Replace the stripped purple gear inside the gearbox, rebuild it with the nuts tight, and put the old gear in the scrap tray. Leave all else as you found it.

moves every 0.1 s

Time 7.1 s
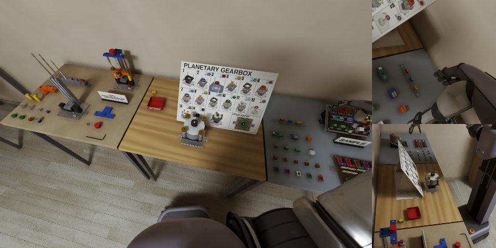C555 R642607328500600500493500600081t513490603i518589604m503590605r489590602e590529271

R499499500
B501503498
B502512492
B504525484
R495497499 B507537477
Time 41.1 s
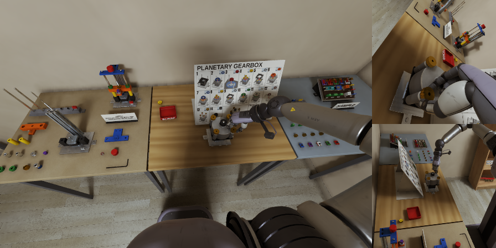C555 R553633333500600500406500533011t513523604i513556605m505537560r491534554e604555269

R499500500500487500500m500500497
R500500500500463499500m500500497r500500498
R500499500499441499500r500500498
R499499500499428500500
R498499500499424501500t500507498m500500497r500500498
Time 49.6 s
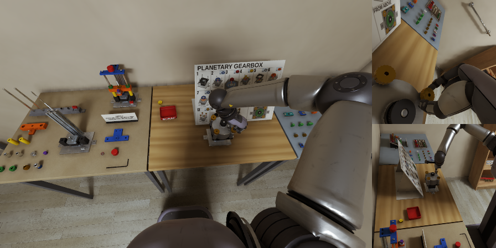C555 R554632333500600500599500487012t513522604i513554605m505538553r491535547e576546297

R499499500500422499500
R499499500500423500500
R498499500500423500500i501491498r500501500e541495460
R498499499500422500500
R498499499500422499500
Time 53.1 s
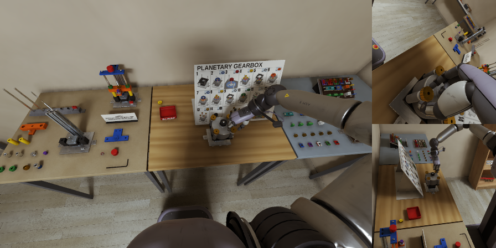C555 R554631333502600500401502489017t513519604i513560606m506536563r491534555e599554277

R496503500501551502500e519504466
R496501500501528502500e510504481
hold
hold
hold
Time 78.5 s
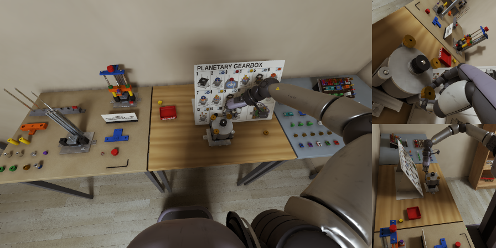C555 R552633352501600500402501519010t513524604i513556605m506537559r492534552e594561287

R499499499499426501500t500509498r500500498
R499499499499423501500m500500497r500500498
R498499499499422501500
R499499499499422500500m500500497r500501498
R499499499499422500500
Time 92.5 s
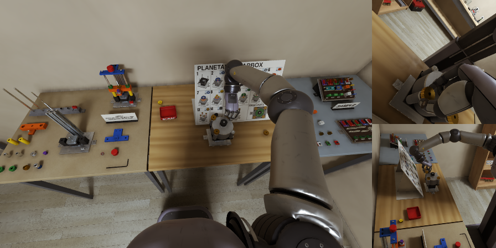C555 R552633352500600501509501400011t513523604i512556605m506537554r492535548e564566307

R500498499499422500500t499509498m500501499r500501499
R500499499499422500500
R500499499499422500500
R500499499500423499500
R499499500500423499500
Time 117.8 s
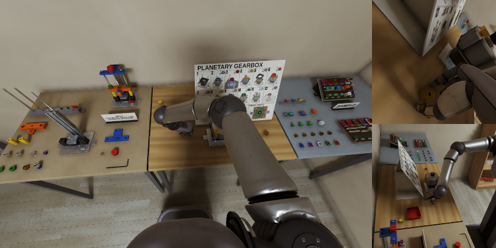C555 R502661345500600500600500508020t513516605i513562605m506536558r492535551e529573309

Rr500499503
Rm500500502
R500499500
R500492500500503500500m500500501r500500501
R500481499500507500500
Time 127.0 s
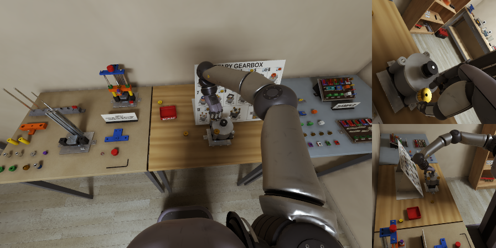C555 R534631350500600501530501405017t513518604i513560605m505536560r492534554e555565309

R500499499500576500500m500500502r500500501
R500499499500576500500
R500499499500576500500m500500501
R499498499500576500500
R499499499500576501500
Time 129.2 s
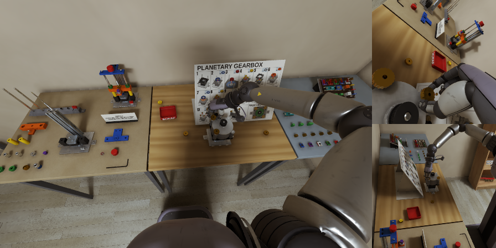C555 R533633350500600500406500533011t513522604i513555605m505537561r492534554e592558288

R500500499500487499500t501511497m500500497
R500500499500463499500t501510498i502490497m500500497r500500498
R500499499500441499500t500509498r500500498
R499499499500428500500m500500497r500500498
R499499499500423501500
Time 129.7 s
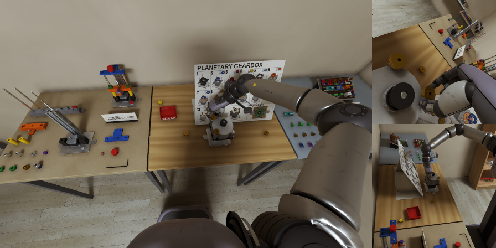C555 R534633350502600500402502480010t514524604i513557605m506537557r492534551e585563295

R499499499499422501500m500500497r500500498
R499499499499422500500
R499499499499422500500
R499499499499422500500m500501499r500501498
R499499499499422499500
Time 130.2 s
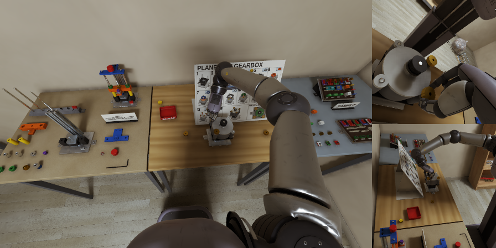C555 R534633350500600501475501403010t514523604i513556605m506537554r492534549e561568308

R499499499499422499500
R500499499499422499500
R500499499500422499500m500500499r500501500
R500499499500422499500t499508498i501491498
R500499499500422499500t499509498i501490497
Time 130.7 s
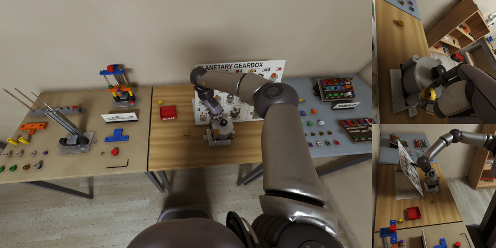C555 R534633350500600501569500428011t513523604i513555605m506538553r492535547e555561309

R500499499499423499500r500501499
R499499499499423500500
R499499499499423500500t500510498
R499499499499422500500
R499499499500422499500
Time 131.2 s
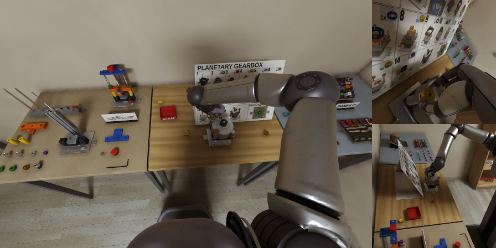C555 R534633350500600500591500541012t513522605i513554605m506538552r492536546e566551304

R499499498500422499500e550489471
R499499498500422500500
R499499498500436500500
R499498498501459500500
hold
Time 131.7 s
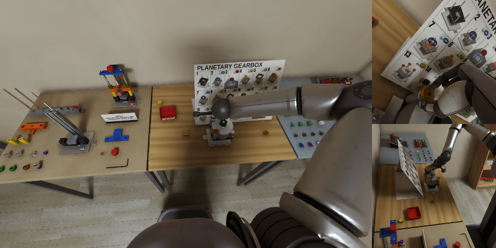C555 R534633350500600500521500598011t514523605i513555605m506538552r492536546e583547293

hold
R499499500
hold
R500499500500502500500t499507498i501492498
R500499500500506500500t500502500i501497500
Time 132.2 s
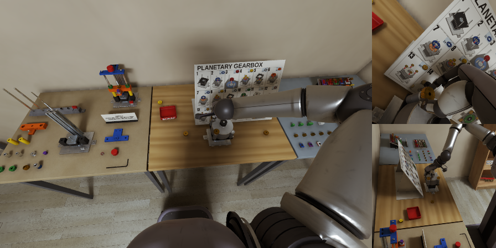C555 R534633350500600500512500599011t514523605i512556605m506538552r492536546e584547292

R500499500500515500500t500499500i500501500
R499497500500534500500t500498500i500502500
R499495500500554500500t500498500i500503500e467502523
R499493499500568500500e458505527
R499493499500574499500t500499500i500501500e456510527
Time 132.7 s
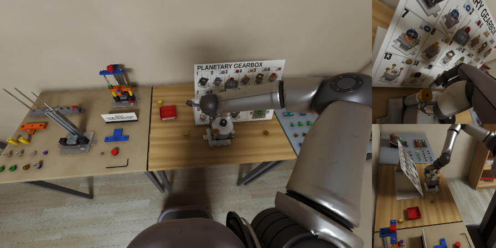C555 R534631351499600500569500573016t513519605i513559605m506538552r492536546e575547298

R498495498500575499500
R498497498500576499500
R498498498500576499500
R498499498500576500500t500499500m500499504r500499503
R498499498500575500500i500501500m500499505r500498505
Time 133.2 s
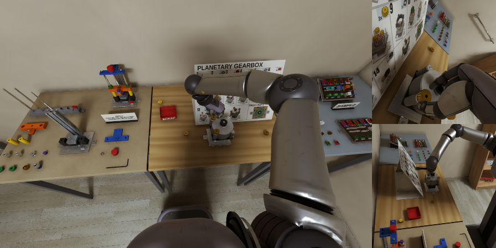C555 R534631350500600500596500472016t513519605i513559605m506537554r492536548e559555307

R498499498500575500500r500498506
R499499498500576500500t499500500m500500505r500498505
R499499499500576500500m500500505r500499504
R499499499500576500500r500500503
R500499499500576500500
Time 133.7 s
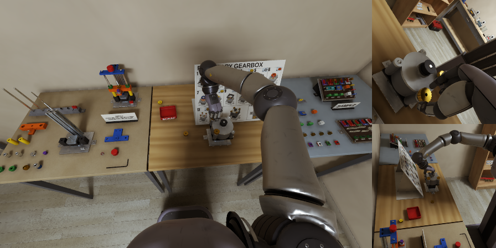C555 R533631350500600500519500402017t512519605i513560605m506536561r492534555e555565309

R500499499500576500500m500500501
R500499499500576500500
R500498499500576500500
R499498499500576500500
R499500499500576500500
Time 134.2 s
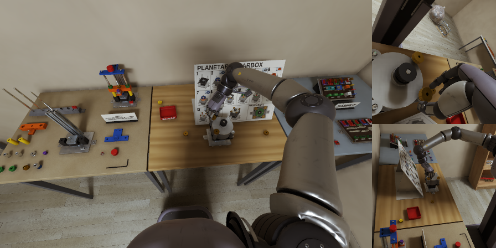C555 R534631350501600501421502438017t512519605i513560605m506536562r492534555e573565303

R499502498500576501500
R498504498500576501500
R498504498501572502500
R497502498501552502500
hold
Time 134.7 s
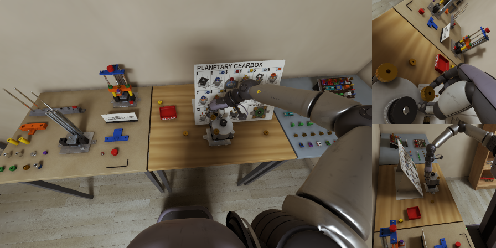C555 R533633350501600500404501529017t512519605i513560605m506536562r492534555e591559289

R498499499500511502500
hold
hold
hold
Rt500506500i500496500
hold
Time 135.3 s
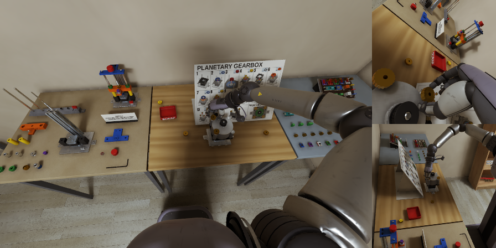C555 R533633350500600500406500534016t512519605i513560605m506536562r492534555e592558288

R499500500t500506500i500495500
Rt500501500i500495500
Rt500504498i500496499
Rt501509497i501493498m500500498r500500498
Rt501512496i502491497m500500497
Rr500500497
R499499499500487499500t501511498m500500497
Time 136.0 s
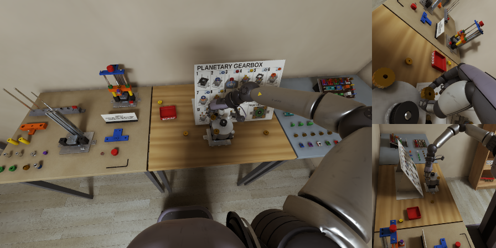C555 R533633350500600500406500534010t513523604i513556605m506536560r492534553e592558288

R499499500500463499500m500500497r500500498
R499499500500441499500r500500498
R498499499500428500500
R498499499499423501500t499508498i501490498m500500497r500500498
R498499498499422501500
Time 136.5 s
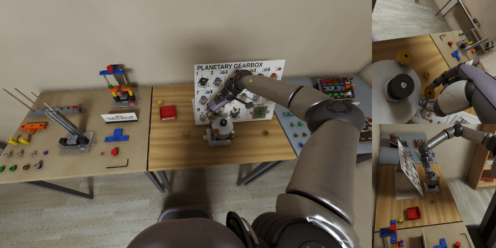C555 R534633350502600501409502459010t514524605i513557605m506536556r492534550e580565298

R499499498499422501500r500500498
R499499498499422500500
R499499498499422499500t499509497m500501499r500501498
R499499498499422499500
R499499499500421499500
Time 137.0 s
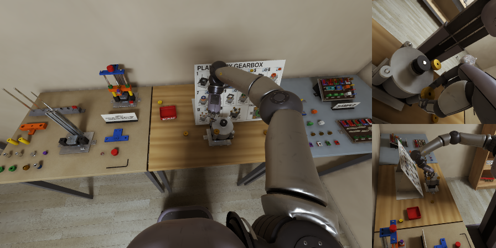C555 R534633350499600501497501400011t513523604i513556605m506537553r492535548e558568308

R500499499500421499500
R500499499500421498500r500501499
R500499499500421498500
R500499500500422499500
R500499500500422499500
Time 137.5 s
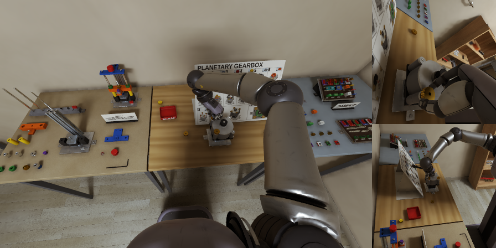C555 R534633350500600500583500445011t513523604i513556605m506537553r492536547e556559308

R500499499500422500500
R500499499500422500500
R500499499499422500500
R499499499500422499500
R499499499500422499500
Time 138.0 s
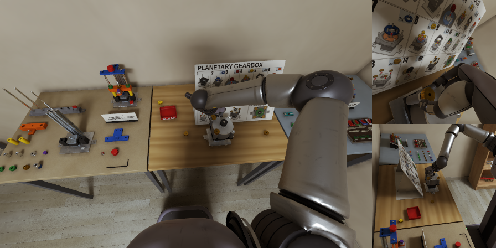C555 R534633350500600500580500561011t512522604i513555605m506537553r492536547e570549302

R499499499500423500500e551494467
R499498499500436500500
R499498499501460500500
R499499499501481500500
hold
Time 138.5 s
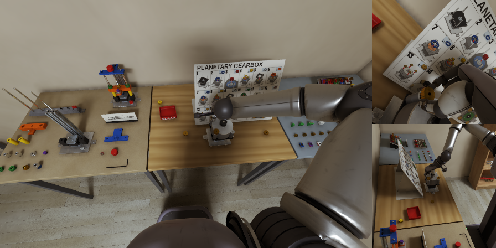C555 R533632350501600500513500599011t513523604i513556605m506537553r492536547e583547292

hold
hold
R500499500500506500500t500508498i501493498
R500498500500515500500t500503500i500498500
R500496500500535500500t500499500i500501500
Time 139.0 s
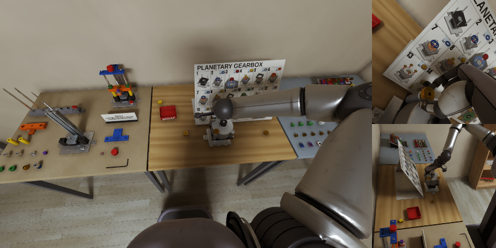C555 R534632350500600500517500599011t513523604i513556605m506537553r492536547e583547293

R500494500500554500500t500498500i500502500e467501523
R499493500500568500500t500497500i500503500e459504527
R498493499500574500500
R498495498500576500500
R498498498500576500500
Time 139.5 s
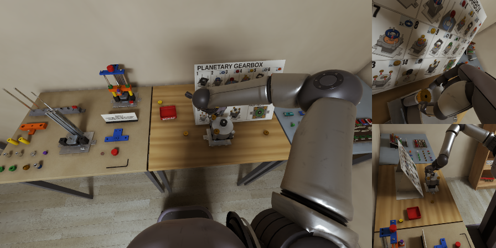C555 R534630350500600500588500547017t512519605i513559605m506537553r492536547e568549302

R498499498500576499500m500499504r500499504
R498499498500576499500i500501500m500499506
R498499498500575500500m500499507r500500506
R498499498500575500500m500500505r500499505
R498499498500575500500m499500504r500499504
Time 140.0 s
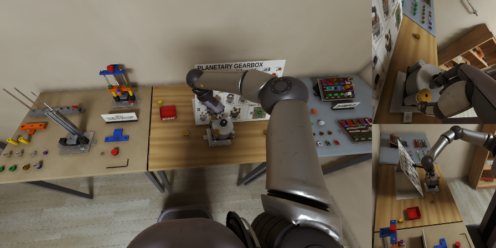C555 R534630350500600500582500443017t512519605i513560605m506536560r492535552e555559308

R499499498500576500500r500499503
R499499499500576500500
R500499499500576500500
R500499499500576500500
R500499499500576500500
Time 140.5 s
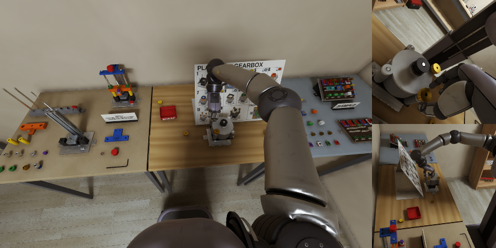C555 R534630350500600501487501401017t512519605i513560606m505536562r492534555e559566308

R500499499500576500500
R499498499500576500500
R499499499500576501500
R499501499500576501500
R499504498501577501500
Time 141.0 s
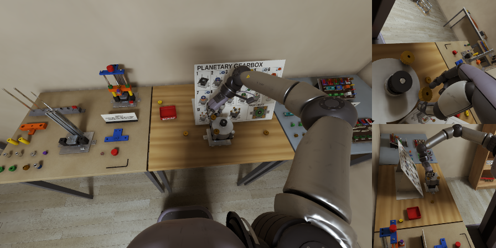C555 R534631350502600500406502467017t512519605i513560606m505536562r492534555e582563297

R498505498501573501500
R497502498501552502500
R497500498501528503500
hold
hold
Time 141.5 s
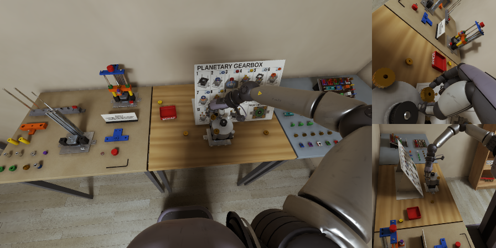C555 R533632350500600500406500533017t512519605i513561606m505536562r492534555e592557288

R499499500
hold
Rt501506500i500495500
hold
Ri500494500
Rt500500499i500494500
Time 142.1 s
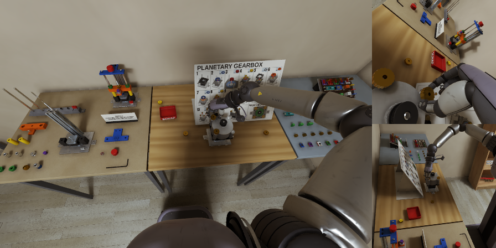C555 R533632350500600500406500534012t513522605i513557606m505536562r492534555e592557288

Rt500504499i500496499
Rt501508498i501492498m500500498r500500498
Rt501512497i501490496m501500497
Ri501491497r500500497
R499500499500487499500i501490497m500500497
R499499500500463499500m500500497r500500498
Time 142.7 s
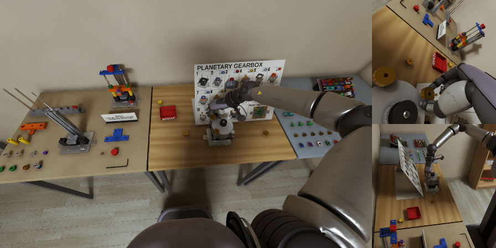C555 R533633350501600500404501526010t513523604i512556605m505536559r492534552e592558288

R499499500499441499500r500500498
R499499500499428500500t500510498m500500497r500500498
R499499499499423501500
R499499499499422501500t499509498m500500497r500500498
R499499498499422501500
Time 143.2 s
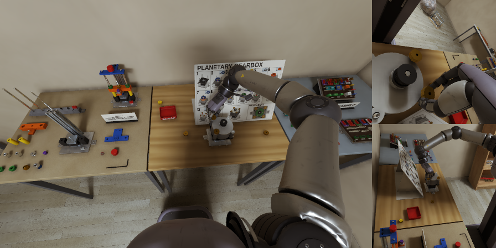C555 R534633350501600501428501431010t514524604i512556605m505536555r492534550e575565302

R499499498499422500500
R499499498499422500500i502488497m500501499r500501498
R499499499499422499500
R499499499499422499500
R499499499499422499500
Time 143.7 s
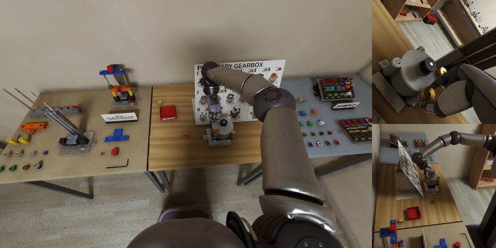C555 R534632350500600501531501405011t513523604i512556605m505537553r492535547e556566309

R500499499499422499500t499510497i502489497m500501499r500501499
R500499499500422499500
R500499499500422500500
R500499499499423500500
R499499500499423499500
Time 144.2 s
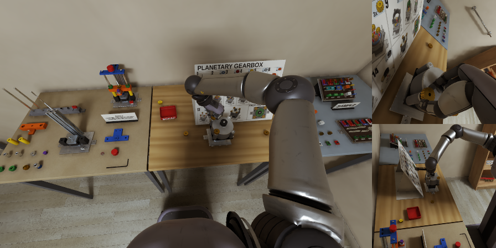C555 R534632350500600500599500486011t512523604i513555605m505538552r492536547e558556308

R499499499499422499500
R499499499500422500500
R499499499500422500500
R499499499500422500500e550489471
R499499499500422500500
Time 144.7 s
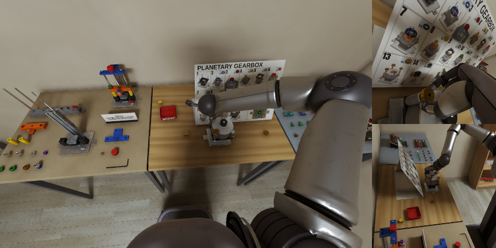C555 R534633351500600500555500584012t512522604i513555605m505538552r492536547e573547299

R499499498500436499500
R499498498501460499500
hold
R499499500500494500500
R499499500
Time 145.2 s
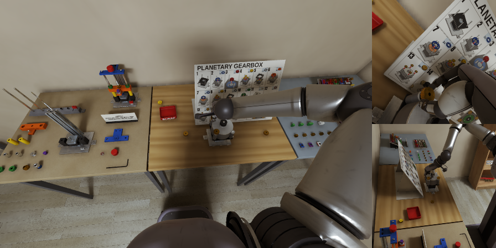C555 R533633350501600500511500599011t512523604i513555605m505538552r492536547e584547292

hold
hold
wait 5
R499498500500506500500t500505499i501495499
R499498500500515500500t500501500i500499500
R499496500500535500500t500499500i500502500e481503515
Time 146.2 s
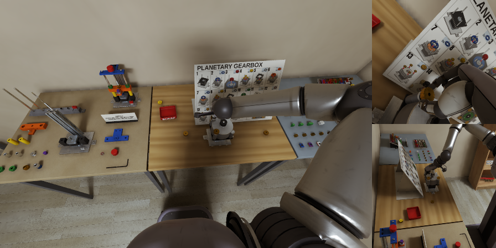C555 R533632350501600500515500599012t512522604i513556605m505538552r492536547e582547293

R499494500500554500500t500498500i500503500
R499493499501567500500t501498500i500503500
R498493499501573500500
R498495498501576499500
R498497498500576500500i500501500m500499502r500499502
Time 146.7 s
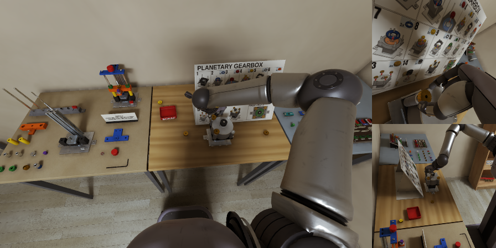C555 R534630351500600500588500547017t512519605i513559605m505538552r492536547e567549302

R498499497500576500500m500499506r500499504
R498499498500576500500t500499500m500499507r500498505
R498499498500576500500m500499506r500498505
R498499498500575500500m500500505r500499505
R499499498500575500500
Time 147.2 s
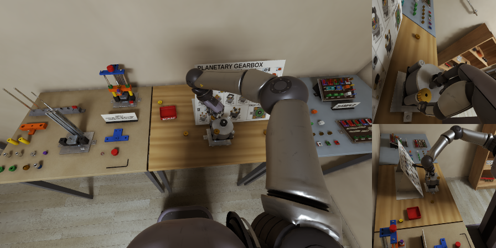C555 R534630350500600501588500452017t512519605i513560605m505536559r492534552e555558308

R499499499500575500500
R500499499500576500500r500500501
R500499499500576500500
R500499499500576500500
R500499499500576500500
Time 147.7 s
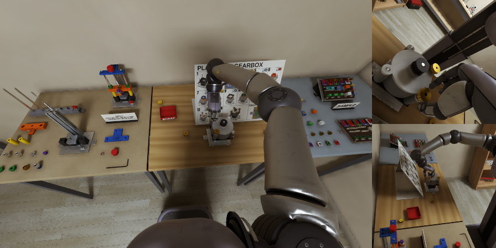C555 R533630350500600501487501401017t512519604i513560605m506537562r492533555e559566308

R499499499500576500500
R499498499500576501500
R499499499500576501500
R499501498500577501500
R499504498500577501500
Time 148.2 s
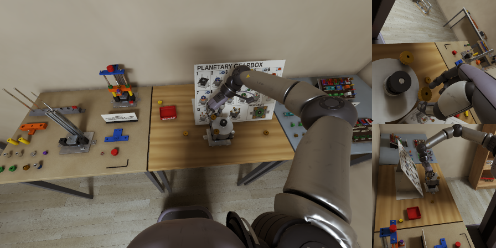C555 R534631350502600500406502467017t512519605i513560605m506537562r492533555e582562297

R498505498501572501500
R497503498501551502500
R497500498501528502500
hold
hold
